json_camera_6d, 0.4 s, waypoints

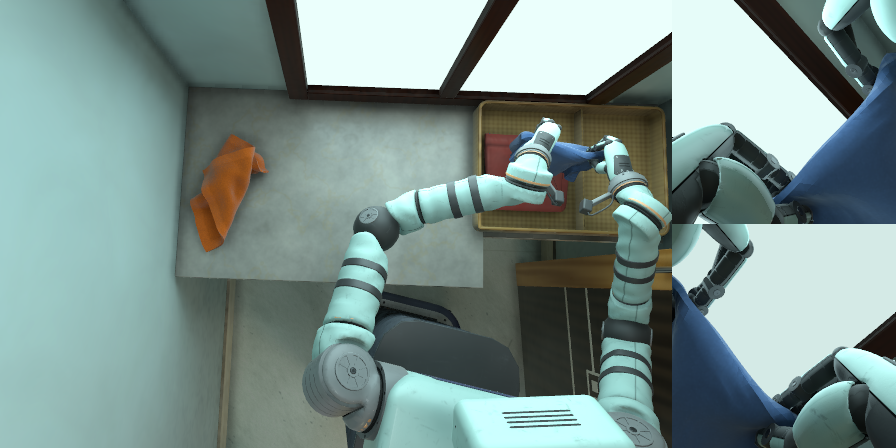R 539 -148 1033, -3 -22 97, 9 -97 -22, 4, tips 14 28 104, 19 43 106, 2 47 104. L 429 -182 1034, 19 -17 97, -43 87 24, 4, tips 13 -27 104, 18 -42 106, 2 -44 104. Base. Camera 1989, 0 -11 -99
{"right": {"position": [0.539, -0.148, 1.033], "rotation": [-0.996, -0.078, -0.048, 0.087, -0.971, -0.222], "gripper": 0.004, "thumb": [0.014, 0.028, 0.104], "index": [0.019, 0.043, 0.106], "middle": [0.002, 0.047, 0.104]}, "left": {"position": [0.429, -0.182, 1.034], "rotation": [0.881, 0.464, -0.091, -0.434, 0.870, 0.235], "gripper": 0.004, "thumb": [0.013, -0.027, 0.104], "index": [0.018, -0.042, 0.106], "middle": [0.002, -0.044, 0.104]}, "base": [0.000, 0.000, 0.000]}

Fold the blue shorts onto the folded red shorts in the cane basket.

{"right": {"position": [0.539, -0.148, 1.032], "rotation": [-0.996, -0.077, -0.045, 0.085, -0.971, -0.224], "gripper": 0.000, "thumb": [0.017, 0.061, 0.087], "index": [0.014, 0.018, 0.091], "middle": [0.004, 0.038, 0.099]}, "left": {"position": [0.428, -0.182, 1.034], "rotation": [0.881, 0.465, -0.092, -0.434, 0.869, 0.236], "gripper": 0.000, "thumb": [0.017, -0.060, 0.087], "index": [0.014, -0.016, 0.090], "middle": [0.004, -0.036, 0.100]}, "base": [0.000, 0.000, 0.000]}
